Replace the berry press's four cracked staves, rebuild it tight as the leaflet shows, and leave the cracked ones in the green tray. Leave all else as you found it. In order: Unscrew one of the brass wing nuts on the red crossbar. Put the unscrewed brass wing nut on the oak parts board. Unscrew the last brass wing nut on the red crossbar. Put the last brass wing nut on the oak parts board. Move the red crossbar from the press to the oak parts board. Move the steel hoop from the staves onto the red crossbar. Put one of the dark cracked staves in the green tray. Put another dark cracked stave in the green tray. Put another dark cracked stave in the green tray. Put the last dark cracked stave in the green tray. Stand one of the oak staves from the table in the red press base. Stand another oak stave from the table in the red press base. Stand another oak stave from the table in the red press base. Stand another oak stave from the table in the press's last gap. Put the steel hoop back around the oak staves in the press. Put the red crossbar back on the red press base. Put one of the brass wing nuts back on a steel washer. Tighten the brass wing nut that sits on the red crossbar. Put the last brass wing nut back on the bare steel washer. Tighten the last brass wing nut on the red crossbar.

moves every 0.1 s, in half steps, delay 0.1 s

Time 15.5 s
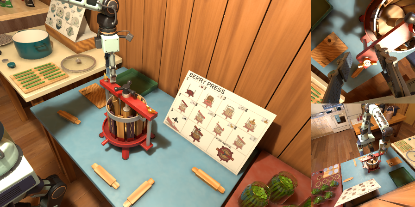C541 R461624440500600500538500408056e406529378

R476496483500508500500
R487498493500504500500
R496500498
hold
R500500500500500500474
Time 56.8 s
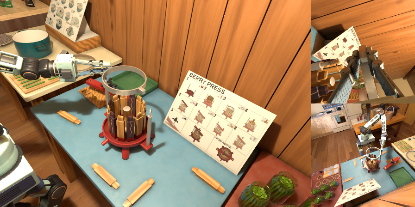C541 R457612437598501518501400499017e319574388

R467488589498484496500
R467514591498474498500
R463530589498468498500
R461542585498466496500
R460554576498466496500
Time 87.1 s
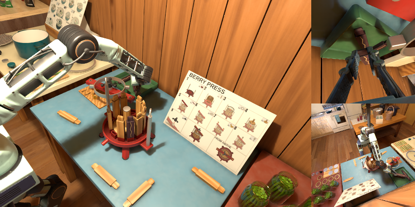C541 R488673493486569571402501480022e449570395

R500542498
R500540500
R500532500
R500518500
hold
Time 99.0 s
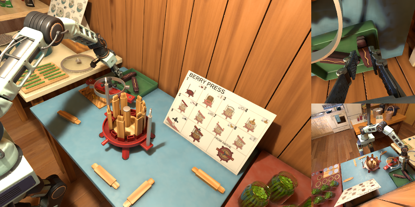C541 R457671516532588536426499567029e416570417

R477416429505512515503
R471426409508520521500
R466442398507528529503
R460458394505532533500
R457468389503534534500
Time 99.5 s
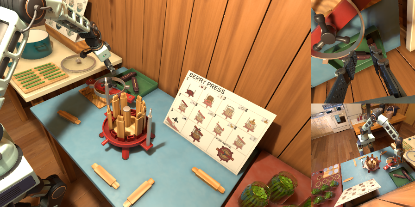C541 R450652494522590538441481579033e415545398

R451480387500536538500
R449490386498538540504
R449504386494542542500
R447518388492544543500
R446532392489546547500
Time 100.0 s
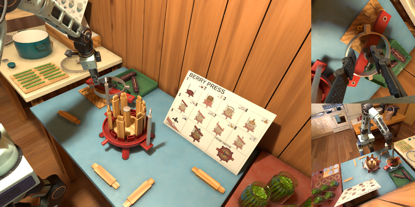C541 R437649463502594534482467593037e414530375

R448544394485550549500e517494472
R453558403481552552500e531506489
R457570411477552552503e552522503
R465578426477542546500
R472580439480532536500
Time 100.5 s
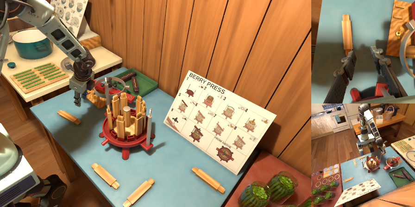C541 R424664437473593525539487591040e421529368

R484566462488520523500
R492548481495508510500
R497524494
R500508498
hold
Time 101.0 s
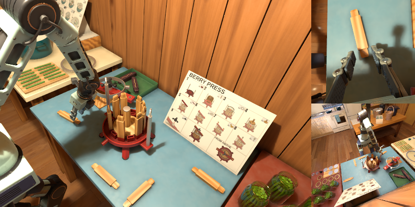C541 R421677429462590523551500586040e435538371

hold
R498516500
R496532500
R498540502
R500540502
R500536500500500500500
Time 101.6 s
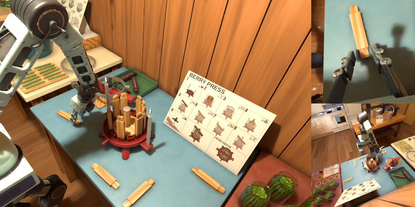C541 R420683429462590522550500586040e439542374

R500528500
R500516500
hold
hold
hold
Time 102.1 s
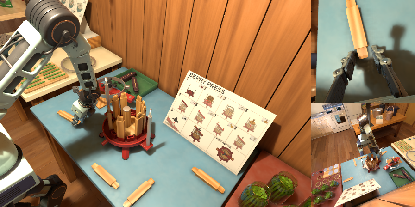C541 R420689430462590522550500586040e444547376

R500502498500500500490
R500502498500500500490
R500502500498500500490
R500502500498500500479
R500502500
hold
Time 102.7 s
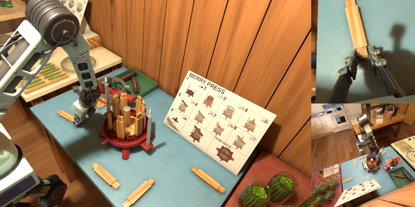C541 R420689430462590522550500586023e443547376

hold
hold
hold
hold
R500474500
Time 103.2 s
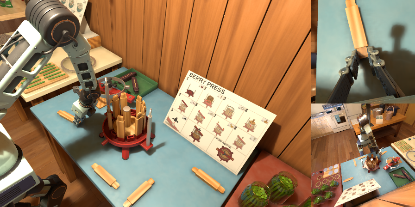C541 R420689429462590522550500586022e443547376

R500446502500504500500
R503418512498518504500e440444474
R509404527493536509500
R516398538488558517500
R521400546486576523500
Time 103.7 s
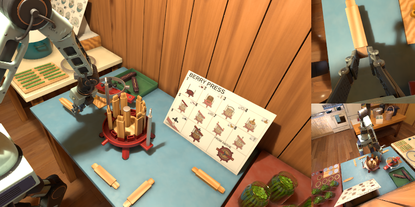C541 R422670433464589526567505574022e431536370

R526412545487582525500
R530422543487584527500
R534428540489584529500
R536430538489584531500
R541432534491584533500
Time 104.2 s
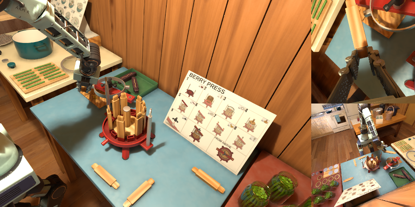C541 R430647445470585543595532504022e416527363

R545436531493582533500
R550442525494580536500
R552446519496580538500
R557452514498580540500
R558456508500578540500
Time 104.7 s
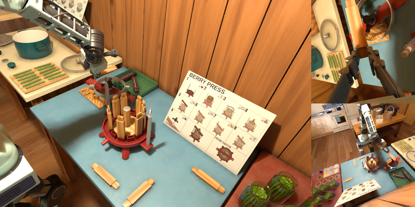C541 R443630452481579558554558439022e409523359

R560464502502576542500
R561470494504576545500
R563478488507576547500
R562484480512574545500
R561492474513572548500
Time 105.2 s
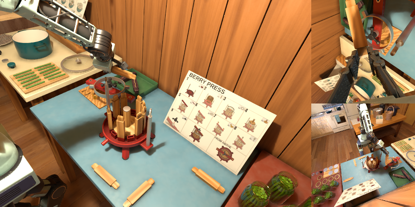C541 R460622450495572570474567430022e408522355

R558498468517568550500
R556506463519566552500
R554510459523564555500
R549516457527560555500
R545524452529558555500
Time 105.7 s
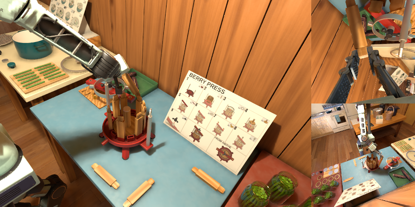C541 R476623440510559580413544479022e410523353

R539534450531550553500
R535540449529544551500
R526542462522530536500
R512538477512514519500
R505522488503506508500
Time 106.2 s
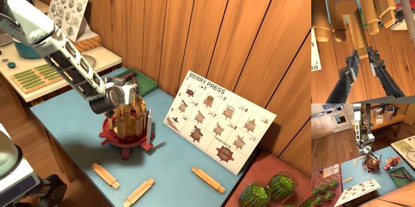C541 R484633428521544587402502522022e424527353

hold
R500500500
hold
hold
hold
hold
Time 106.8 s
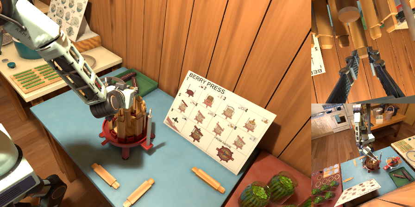C541 R485635427521544587403500523022e426529354

R498500502502500500500
hold
R500500500
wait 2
R500502500
R500508500500498500500
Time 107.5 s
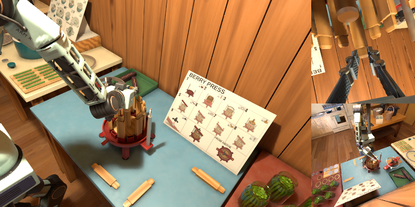C541 R485635428521544588403500523022e427529354

R500524500
R502538500
R502540500
R500536500
R498520500
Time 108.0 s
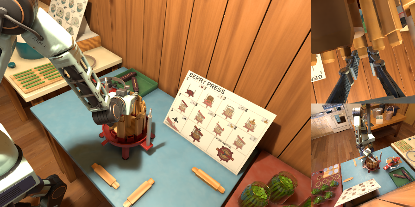C541 R485643428520543588403500522022e433533356

R500506500
hold
hold
R500506498498500502510
R500506498498500502505
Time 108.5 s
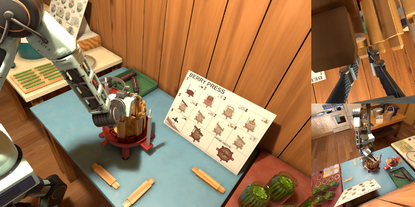C541 R485644428520543588402500522022e436534357

R500504500
R500504500
hold
hold
R500474500
R500446498
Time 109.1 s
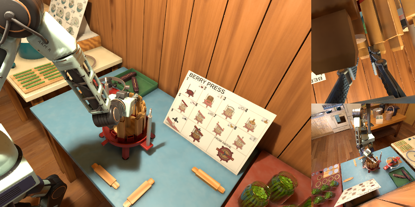C541 R485644428520543588402500522027e436534357

R504428498
R515428495496502502503
R541444488485506505503
R568466479473508505500
R588492469458504500500
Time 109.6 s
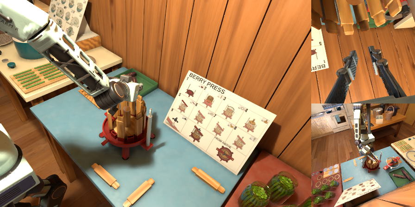C541 R491627425521551584403499525030e421526352

R595512459448498493504
R596530449445490488500
R592544443443482486500
R589554437441474486500
R585562430443468486504
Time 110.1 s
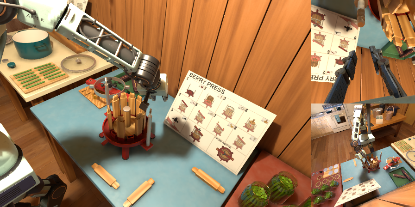C541 R517633412522583551402518511034e427529358

R580570424445464488500
R576574419443462488500
R570576421445460488500
R566578420445456490500
R564578420443456490500
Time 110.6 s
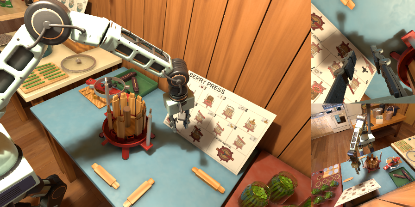C541 R539652391520597510409522465038e444546371

R560578426445456490503
R555578433449458491500
R548576440455464491500
R532568459468476495500
R516552478484488498500
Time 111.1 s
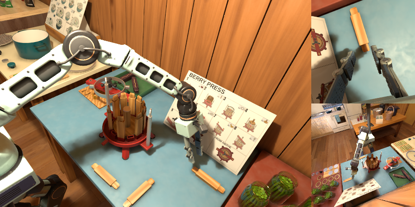C541 R555672373531591474431503428041e455566383

R505530490
hold
hold
hold
R498524500
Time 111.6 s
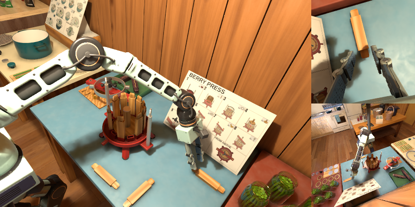C541 R556677371532590471433500426041e457572385

R496546502
R498554502
R498544502
R500526500500498498500
hold
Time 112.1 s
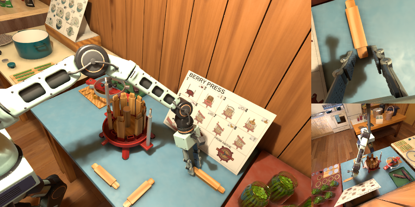C541 R556688371532590471433500426041e459578386

R500500500500500500500
hold
R500500500500500500469
hold
hold
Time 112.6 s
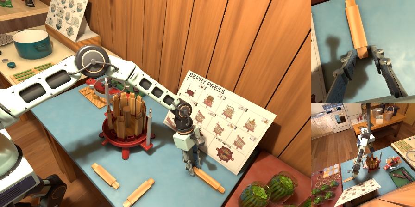C541 R556688371533590471433500426035e459578386

hold
hold
hold
hold
hold
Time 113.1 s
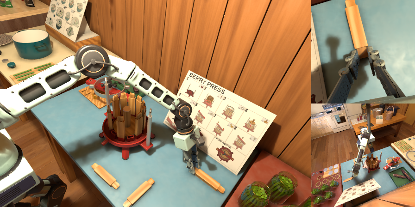C541 R556688371533590471433500426022e459578386

R500472502
R496444504504502500500
R475424508516512504500
R451420511529522509500
R426420513543526514500
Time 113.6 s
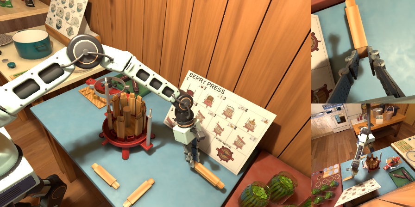C541 R552676373530593477429505430022e456570384

R408428511551528517500
R397432506552528521500
R391434505552524525500
R391438507552522527500
R393440507551520529500
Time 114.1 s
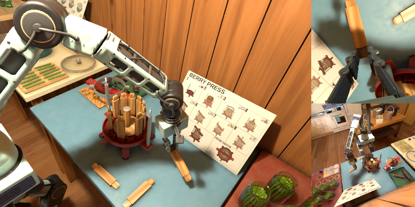C541 R526657375512598517412518456022e445543362

R400442510551518531500
R410444515551516531500
R420446520551510533500
R429448525551506531500
R443452528549500529500
